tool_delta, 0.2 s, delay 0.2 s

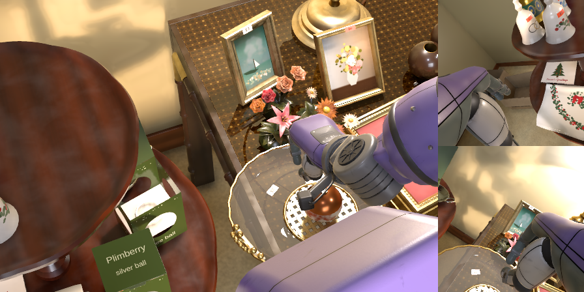R 81 919 626, -9 98 18, -35 -20 91, 0, tips 16 37 122, 17 58 123, 6 43 73, -10 40 65. L -259 719 230, 0 100 0, 90 0 -43, 96, tips 15 12 123, 21 -106 124, 4 -106 125, -13 -107 122. Camera 1048, -4 81 59, 100 5 0

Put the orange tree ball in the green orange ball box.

R469470514507498506512t499490503i499508503m500500501r500500501 L500500500500500500500
